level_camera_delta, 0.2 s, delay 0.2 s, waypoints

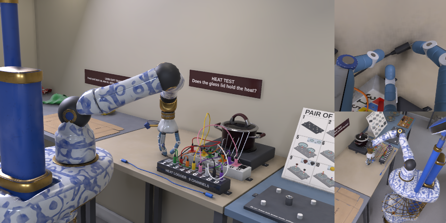R 22 558 1505, 2 100 -3, 46 2 89, 40, tips 0 -19 147, 40 23 147, -16 9 146. Base. Camera 590, 1 24 97, 100 -4 0

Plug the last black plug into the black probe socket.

R499514501500501500501t500500500i500500500m500500500 B500500500
